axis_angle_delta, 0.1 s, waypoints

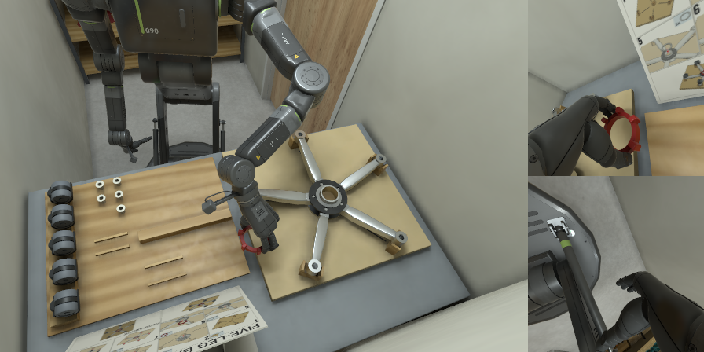R -42 -211 488, -65 53 -54, 3 -69 -72, 96, tips 15 -12 123, 21 106 124, 4 106 125, -12 107 122, -28 104 102. L 605 256 923, 0 0 -100, -74 -67 0, 71, tips 15 -1 124, 24 -87 125, 6 -87 125, -10 -42 56, -22 -41 51. Base. Camera 951 166 1776, -53 12 -84, 6 99 11

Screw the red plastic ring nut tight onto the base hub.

right position: 0.0 -0.1 0.0; thumb: 0.0 0.0 0.0; index: 0.0 0.0 0.0; middle: 0.0 0.0 0.0; ring: 0.0 0.0 0.0; little: 0.0 0.0 0.0
left position: -5.5 9.0 2.3; rotation: -0.01 0.00 1.00 18.1; gripper: 5.7; thumb: 0.1 -2.4 -0.1; index: -0.1 1.2 0.0; middle: 0.0 1.1 -0.1; ring: 0.0 0.1 0.1; little: 0.1 0.1 0.1
base: 0.0 -0.1 0.0
